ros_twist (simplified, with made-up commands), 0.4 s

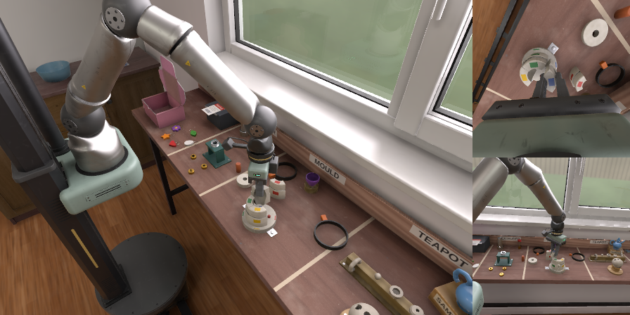R 374 -412 95, 1 1 -100, 72 69 1, 18. Base. Camera 19 -872 689, 40 66 -63, 83 -56 -5

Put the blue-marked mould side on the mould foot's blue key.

twist: {linear: {x: -0.009, y: -0.008, z: -0.045}, angular: {x: 0.00, y: 0.00, z: 0.00}}
gripper: {position: 0.000}
cmd_vel: {linear: {x: 0.000, y: 0.000}, angular: {z: 0.000}}
